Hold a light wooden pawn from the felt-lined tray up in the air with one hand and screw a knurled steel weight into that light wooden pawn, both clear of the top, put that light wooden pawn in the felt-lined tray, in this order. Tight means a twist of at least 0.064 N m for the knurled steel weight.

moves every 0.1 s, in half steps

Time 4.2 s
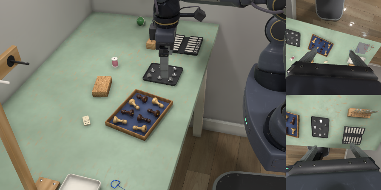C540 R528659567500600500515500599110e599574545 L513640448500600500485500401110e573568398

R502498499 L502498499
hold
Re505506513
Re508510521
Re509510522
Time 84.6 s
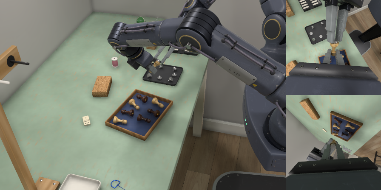C540 R508676509438560450578544456019e598591567 L503684505542584534563500423016e534607436

R502500499428574440500
R502500499430572439500
R503500497430572441500
R503500497429572442500
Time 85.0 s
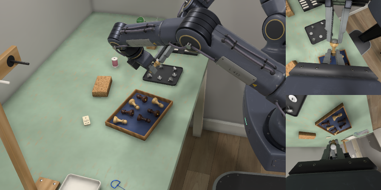C540 R508677509439562451546478414019e595585560 L503684504542584534563500422016e534607436

R503500497428572440500
R501498497430572439500
R501498497427574438500
R503500497428574440500
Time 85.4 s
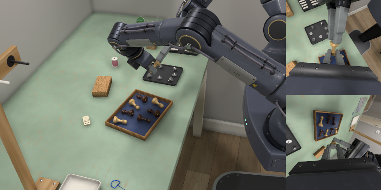C540 R508677509440563450482429432019e593580553 L503684504542584534563500422016e534607436

R503500497427574438500
R503500497428572440500
R503498497428572440500
R503498497428572440500
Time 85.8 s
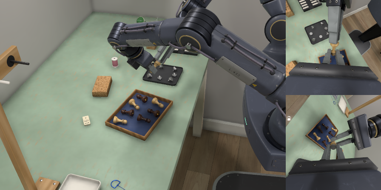C540 R509677509442563448428430497019e591578549 L503684505542584534563500422016e534607436

R500498496428572440500
R500498496430572439500
R501498497427574438500
R501498497427574438500
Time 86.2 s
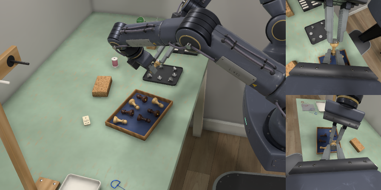C540 R508676508441561447424482563019e589577546 L503684504542584534563500422016e534607436

R501500497428572440500e494502500
R501500497428572440500
R503498497428572440500
R503498497428572440500
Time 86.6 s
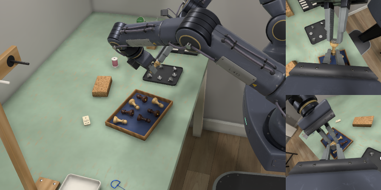C540 R508676509440560447472547584019e589577545 L503684504542584534563500422016e534607436

R500498496425574439500
R501498497425574439500
R501498497425574439500
R501498497428572440500
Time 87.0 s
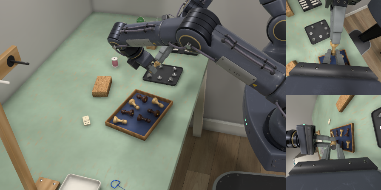C540 R508677509439560448539580545019e588577544 L503684504542584534563500422016e534607436

R501498497429570443500
R501498497450550459500
R501498497478522483500
hold
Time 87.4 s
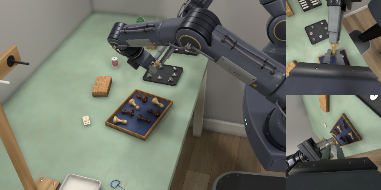C540 R508677509438560449566575507019e588576543 L503684504542584534563500422016e534607436

hold
R501498497495504498500
R501498497492508495500
R501498497491510493500
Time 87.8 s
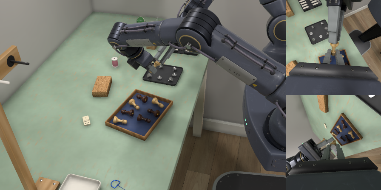C540 R508677509438560449568573502019e588576543 L503684504542584534563500422016e534607436

R501498497491510493500
R501498497491510493500
R499498498488510492500
R501498497488510492500
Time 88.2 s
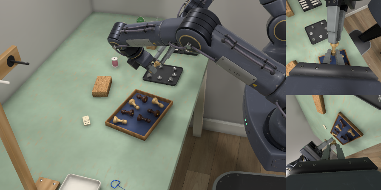C540 R508677509438560449573568492019e588576542 L503684504542584534563500422016e534607436

R501498497491510493500
R501498497491510493500
R501498497491510493500
R499498498489510494500
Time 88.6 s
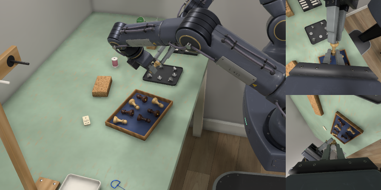C540 R508677509438560449576563483019e588576542 L503684504542584534563500422016e534607436

R499498498488510492500
R501502497490510491500e491498488
R502504495490510491500e474490454
R503500497491510493500e469486437
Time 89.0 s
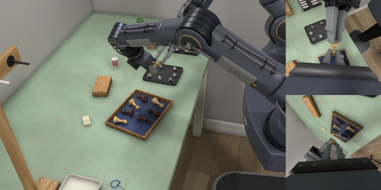C540 R508677509438560449578556472019e586575539 L503685504542585533563500422016e534607436

R501496497495508498500
hold
hold
hold
hold
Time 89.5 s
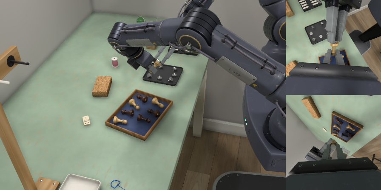C540 R508677509438560450577556470019e584574534 L503684505542584534563500422016e534607436

R501500497497502499500e502506516
Re503506518
hold
hold
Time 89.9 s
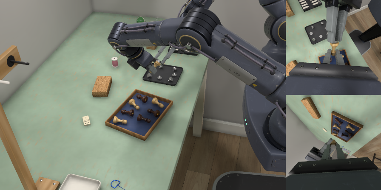C540 R508677509438560450578555469019e585574536 L503684505542584534563500422016e534607436

R500498496500502500500 L502498499509492507500
L502498499518484514500
L501496497522480517500
L501496497518480514500
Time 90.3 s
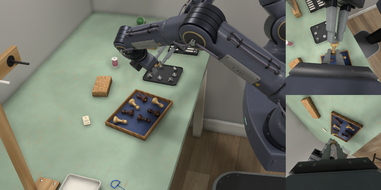C540 R509677508437560450578555468019e585574536 L503684505531584545569513429016e535600429

L500498500512486510500
L502498499507494506500
hold
hold
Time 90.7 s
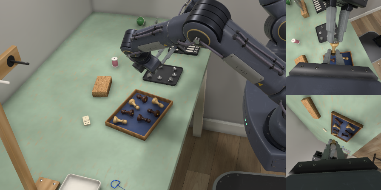C540 R508677508437560450578555468019e585574536 L503684505524582552573520434016e537597426

R499500498500500500526 L502498499502500499500
hold
hold
R502498499 L504496499
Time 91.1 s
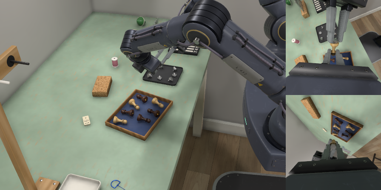C540 R508677508438560450578555468024e585574536 L503684505524582552573520435016e537597426

hold
hold
R504496500501500502500
R518482513507494506500
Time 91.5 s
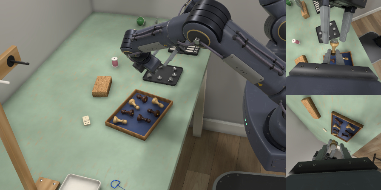C540 R508677508437560450577555468045e585574536 L503684505524582552573520435016e537597425

R535466530512488510500 L499502492498504501500
R548454548516482515500 L490512463488526507500
R553452559520478518500 L477524429478548515500
R553452565522478517500 L470530411474560521500
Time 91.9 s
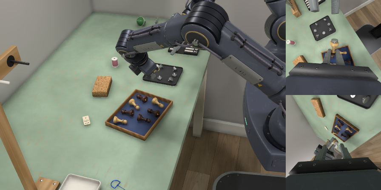C540 R517669518437559449574565484045e599570537 L500687497528587541559518421016e535599427

R554450569524478519500 L468530410475562524500
R557448570524476519500 L466528410476564526500
R553452567522478517500 L464528411479564529500
R535470542512486510500 L463530414484562532500
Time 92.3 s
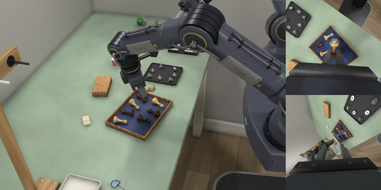C540 R528658533437559449565576507045e614568537 L493693479523597513515510402016e534601428

L461532414487562533500
L464544424491556531500
L473556440495546526500
L484554463498528516500
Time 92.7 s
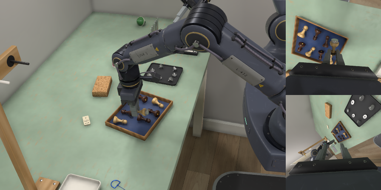C540 R529657535438559448564576510045e615568537 L486703464504600500474501403016e535599424

L494542483
L501522497501502502500
L502508499
hold
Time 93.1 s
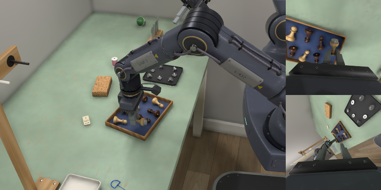C540 R529657535438559448564576510045e615568537 L485709462501600500469500405016e533601424

hold
L502520499
L502538499e484528502
L502536499
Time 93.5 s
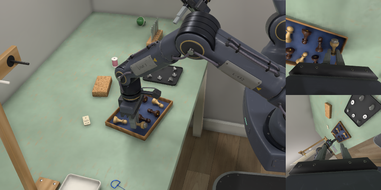C540 R529657535438559448564576509045e615568537 L485714462501600500469500405016e532604425

L502520499
L502510499500500500500
L501510497499500498510
L501506497500500500508
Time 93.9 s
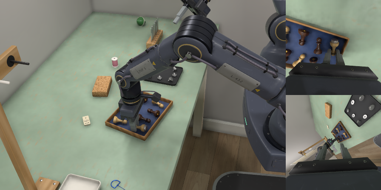C540 R529657535438559448564576510045e615568537 L485717462502600499469500405016e530606425

hold
hold
hold
hold
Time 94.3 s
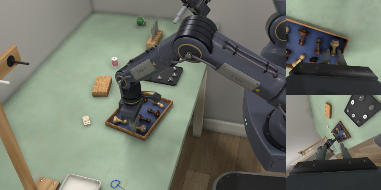C540 R529657535438559448564576510045e615568537 L485717462501600500469500405024e530606425

hold
hold
L502470499
L503440497
L506420489
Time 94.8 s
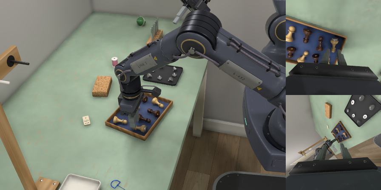C540 R529657535438559448564576510045e615568537 L485709461501600500469500405024e532603424

L513416478
L516408468
L522402462
L523398459
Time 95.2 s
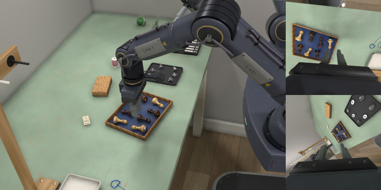C540 R529657535438559448564576510045e615568537 L488690455501600500469500405024e540590417

L522404462
L513440473
L506478489
L501498497
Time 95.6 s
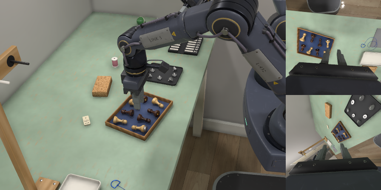C540 R529657535438559448564576510045e615568537 L491679451501600500469500405024e547583411

hold
hold
hold
hold
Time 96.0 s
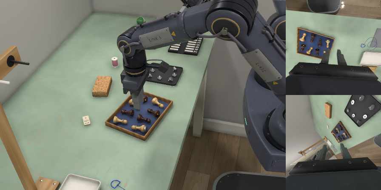C540 R529657535438559448564576510045e615568537 L491679451501600500469500405024e547583411

hold
hold
hold
hold
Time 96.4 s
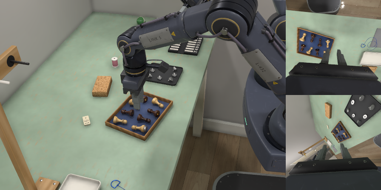C540 R529657535438559448564576510045e615568537 L491679451501600500469500405024e547583411

done
